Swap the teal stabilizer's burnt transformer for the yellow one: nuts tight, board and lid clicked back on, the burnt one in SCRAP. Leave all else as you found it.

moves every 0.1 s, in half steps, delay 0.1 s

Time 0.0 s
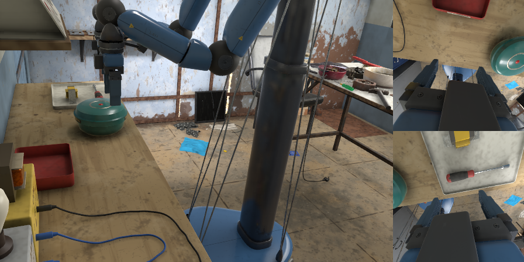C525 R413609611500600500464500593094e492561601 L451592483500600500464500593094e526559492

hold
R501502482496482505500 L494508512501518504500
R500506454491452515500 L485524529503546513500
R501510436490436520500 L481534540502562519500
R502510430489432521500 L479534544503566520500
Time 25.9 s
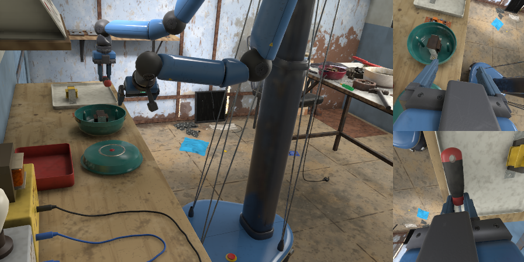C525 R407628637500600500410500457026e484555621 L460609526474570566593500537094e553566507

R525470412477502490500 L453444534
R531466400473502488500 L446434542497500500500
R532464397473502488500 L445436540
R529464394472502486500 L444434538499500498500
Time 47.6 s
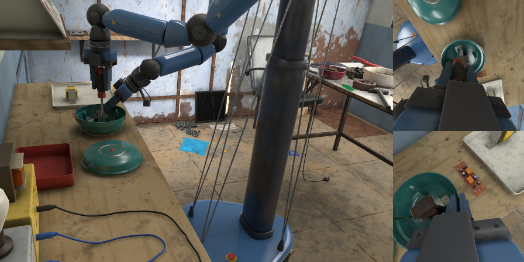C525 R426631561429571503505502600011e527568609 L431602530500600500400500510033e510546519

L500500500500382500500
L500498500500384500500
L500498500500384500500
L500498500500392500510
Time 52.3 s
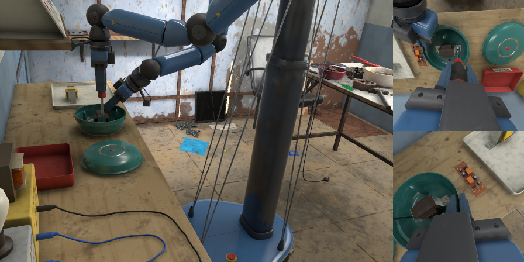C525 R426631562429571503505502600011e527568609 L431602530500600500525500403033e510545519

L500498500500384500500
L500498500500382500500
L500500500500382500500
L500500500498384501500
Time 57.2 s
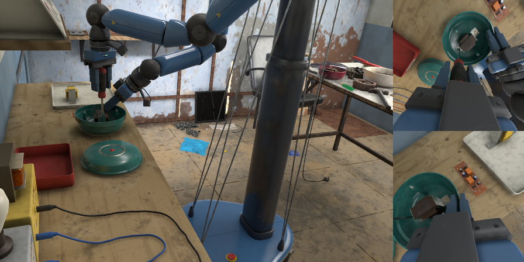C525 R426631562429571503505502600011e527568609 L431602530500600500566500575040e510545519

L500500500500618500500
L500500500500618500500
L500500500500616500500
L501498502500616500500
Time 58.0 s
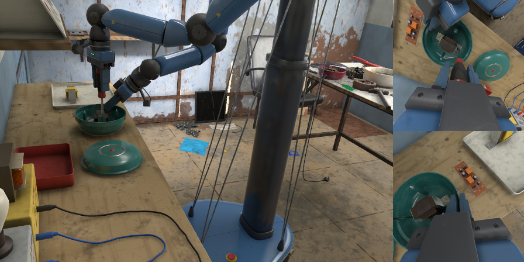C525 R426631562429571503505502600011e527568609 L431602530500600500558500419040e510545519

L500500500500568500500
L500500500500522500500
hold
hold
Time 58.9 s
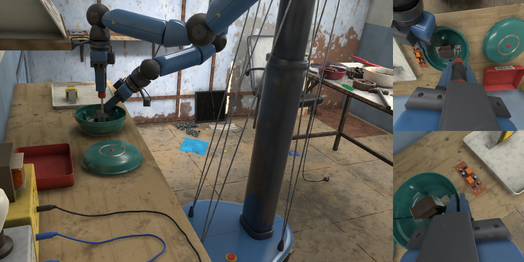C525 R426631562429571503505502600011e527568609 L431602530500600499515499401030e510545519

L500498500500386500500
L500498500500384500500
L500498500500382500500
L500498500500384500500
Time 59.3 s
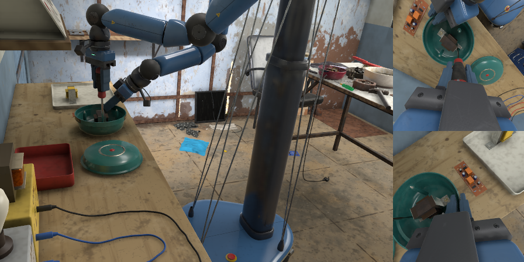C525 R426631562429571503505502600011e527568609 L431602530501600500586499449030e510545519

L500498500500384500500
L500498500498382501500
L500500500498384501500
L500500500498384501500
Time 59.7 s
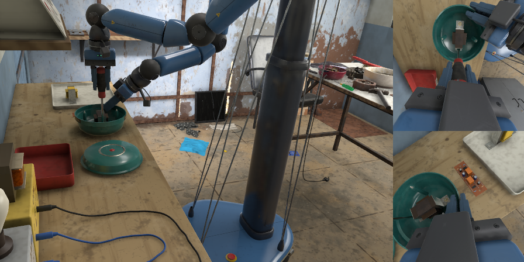C525 R426631562429571503505502600011e527568609 L431602530501600500594499535030e510545519

L500500500498382501500
L499500498498382501500
L499500498498384501500
L499498498498384501500
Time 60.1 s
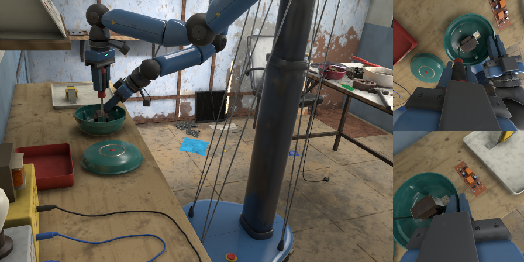C525 R426631562429571503505502600011e527568609 L431602530501600501531499595030e510545519

L500498500498384501500
L500498500498382501500
L500500500498382501500
L499500498498384501500
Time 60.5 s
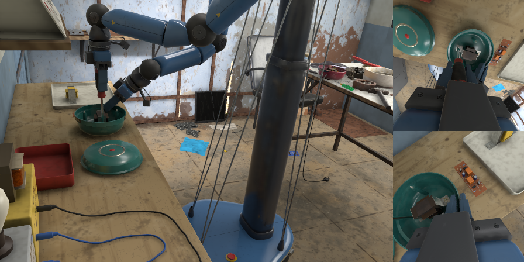C525 R426631562429571503505502600011e527568609 L431602530500600501445499584030e510545519

L499500498498384501500
L499498498498384501500
L502498499497382500500
L502500499497382500500
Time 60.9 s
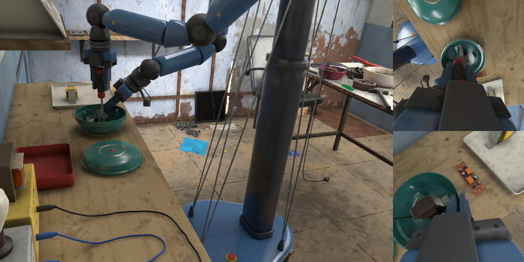C525 R426631562429571503505502600011e527568609 L431602530500600501400500510030e510545519

L502500499498384501500
L502500499500384500500
L500498500499382498500
L500498500499392498510
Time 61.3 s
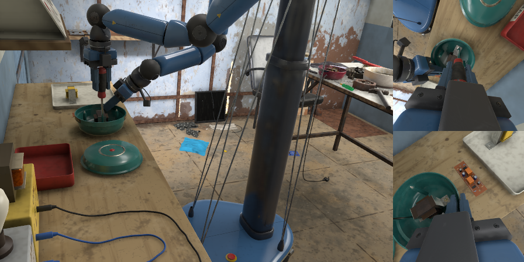C525 R426631562429571503505502600011e527568609 L431602529500600500430500428030e511546519

L500500500500434500500
L500500500500476500500
hold
hold
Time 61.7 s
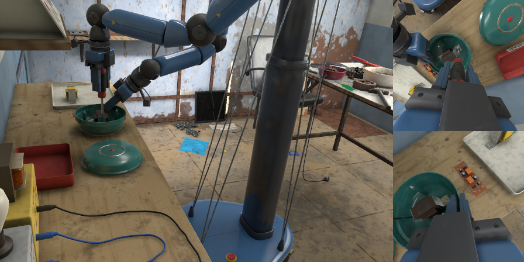C525 R426631562429571503505502600011e527568609 L431602530500600500466500406040e510545519

hold
L500498500500550500500
L502498499500600500500
L502500499500616500500
L500500500500616500500
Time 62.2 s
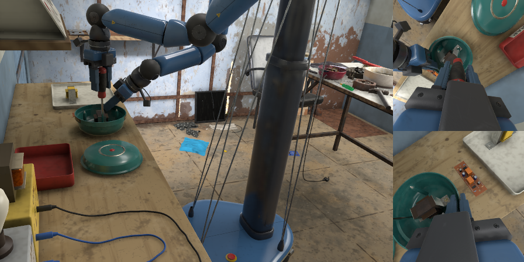C525 R426631562429571503505502600011e527568609 L431601529500600500433500425040e510545519

L500500500500616500500
L501500502500618500500
L501500502500618500500
L500498500500616500500
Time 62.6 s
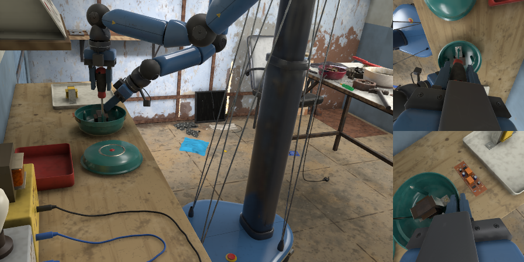C525 R426631562429571503505502600011e527568609 L431602530500600500400500506040e510546519

L500498500500616500500
L500500500500616500500
L500500500500618500500
L500500500500618500500
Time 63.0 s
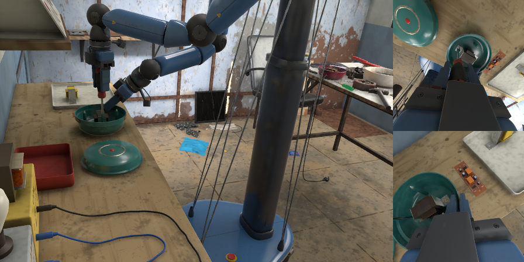C525 R426631562429571503505502600011e527568609 L431602530499600500442500581040e511546519

L500500500500616500500
L502500499500616500500
L502498499500616500500
L500498500499616498500
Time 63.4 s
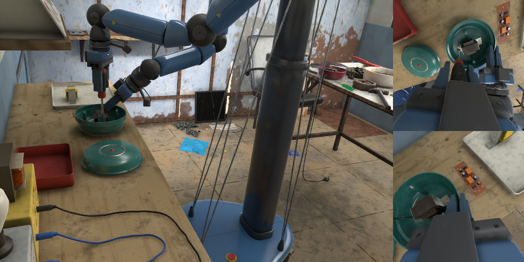C525 R426631562429571503505502600011e527568609 L431602530500600500527500596040e511546519

L500500500499618498500
L500500500500618500500
L500500500500616500500
L500498500500616500500
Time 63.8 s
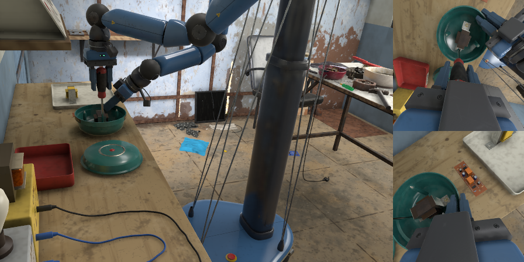C525 R426631562429571503505502600011e527568609 L431602529500600500592500539040e510545519

L500498500500618500500
L500500500500618500500
L500500500500616500500
L500500500500616500500
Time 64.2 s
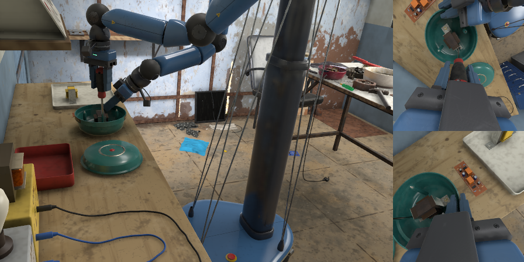C525 R426631562429571503505502600011e527568609 L431602529500600500588500452040e510545519

L500500500500616500500
L501500502500610500460
L501498502500568500500
hold
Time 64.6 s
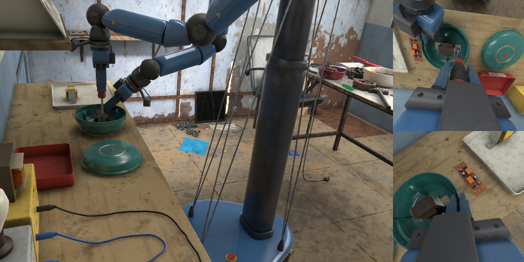C525 R426631562429571503505502600011e527568609 L431602530500600499520499402040e510545519

hold
L499500498500500500500
hold
hold
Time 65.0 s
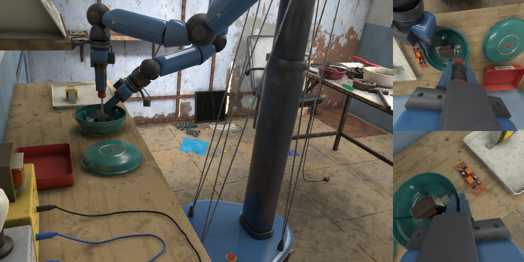C525 R426631562429571503505502600011e527568609 L431601530500600500510500400030e510545519

L502500499500500500500
hold
hold
hold
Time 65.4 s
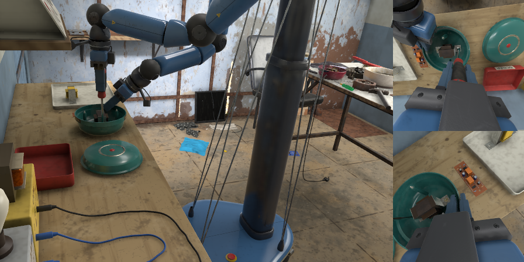C525 R426631562429571503505502600011e527568609 L431601530500600500510500400030e510545519

L500500500500450500500
L500500500500400500500
L500500500500386500500
L500500500500384500500
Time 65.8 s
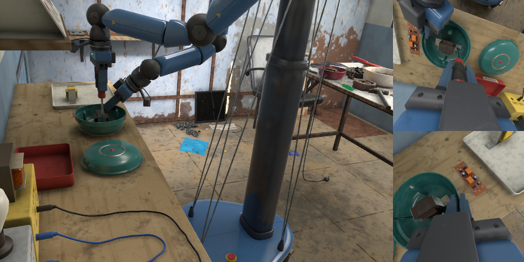C525 R426631562429571503505502600011e527568609 L431601529500600500555500417030e510545519

L500500500500382500500
L500500500500384500500
L500500500500384500500
L498500501500382500500
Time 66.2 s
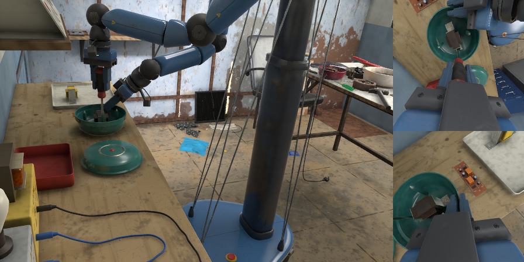C525 R426631562429571503505502600011e527568609 L431601529500600500600500491030e510545519

L498500501500382500500
L500500500498384501500
L500500500498384501500
L499500498498382501500
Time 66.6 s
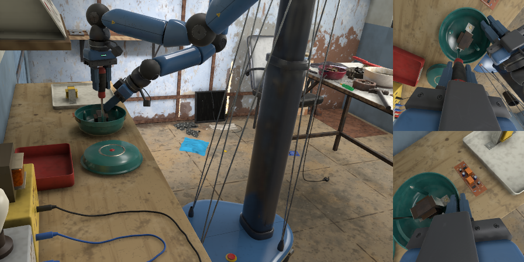C525 R426631562429571503505502600011e527568609 L431601530501600500569500572030e510545519

L499500498500382500500
L499500498498384501500
L500500500498384501500
L500500500498384501500
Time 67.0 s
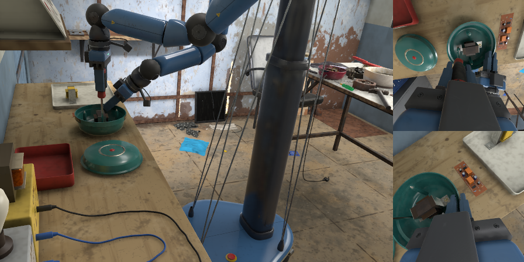C525 R426631562429571503505502600011e527568609 L431601530501600501487499599030e510545519

L500500500498382501500
L499500498498382501500
L499500498498384501500
L499500498498384501500
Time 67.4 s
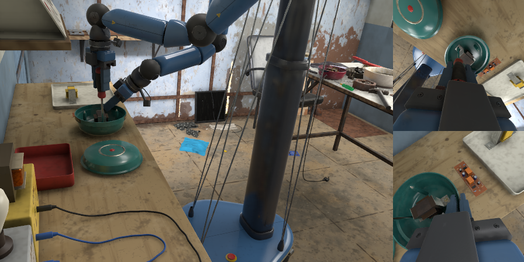C525 R426631562429571503505502600011e527568609 L431601530500600501414500552030e510545519

L500500500498384501500
L502500499500384500500
L500500500500382500500
L500500500500382500500
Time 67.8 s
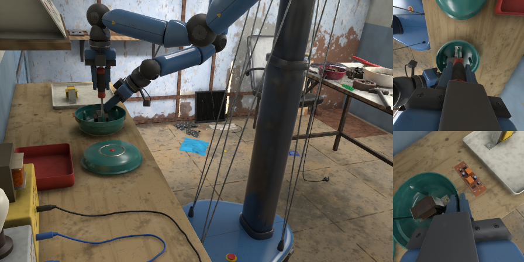C525 R426631562429571503505502600011e527568609 L431601530500600500406500466030e510546519

L500500500499384498500
L500500500499392498500
L500500500500432500500
L502500499
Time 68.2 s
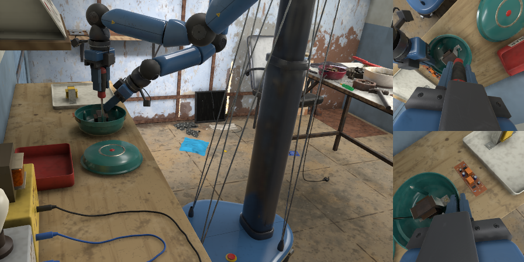C525 R426631562429571503505502600011e527568609 L431601530500600500461500408030e510545519

hold
hold
hold
L500496500499504498500
L500486500
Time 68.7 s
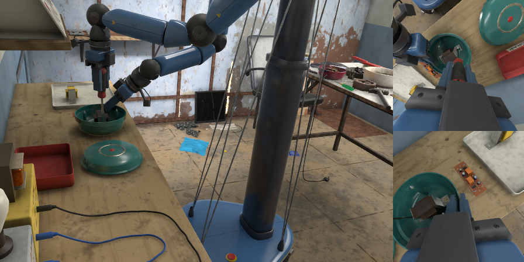C525 R426631562429571503505502600011e527568609 L431601530500600500465500406030e510545519

L501472502498510501500
L507456502496546505500
L514442505495586506500
L512438503494606505500
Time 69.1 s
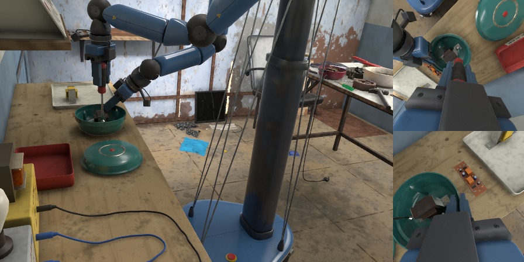C525 R426631562429571503505502600011e527568609 L431596530498600499449498414030e511546519

L505444504494610502500
L499468506494608499500
L496490508493604498500
L495498514493602498500
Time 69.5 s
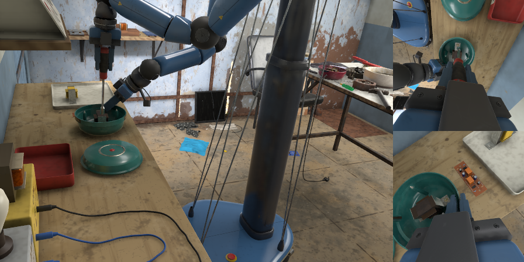C525 R426631562429571503505501600011e527568609 L433585531494600498403494479030e513547520

L493498521496602498500
L490498526496602498500
L488500530493600498500
L487500533493600498500
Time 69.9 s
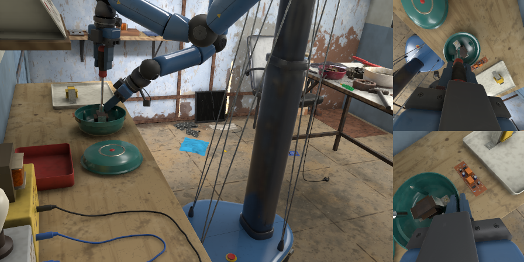C525 R426631562429571503505501600011e527568609 L431585535494600498416496554030e511546522

L487498535495602496500
L487498535496602498500
L487498535494600499500
L487500533493600498500
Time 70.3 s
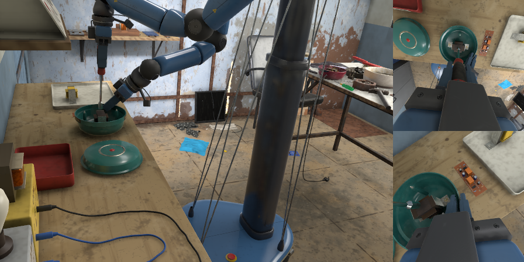C525 R426631562429571503505502600011e527568609 L428585543494600498478501598030e508542526

L488498530495602496500
L490498526496602498500
L492498522494600499500
L495498516494600499500
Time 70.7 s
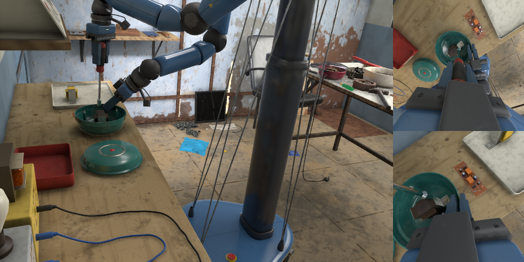C525 R426631562429571503505502600011e527568609 L426585549495600498553504585030e505538529

L497498510496594498500
L500500503496558498500
L500498500497520500500
L500498500500504500500
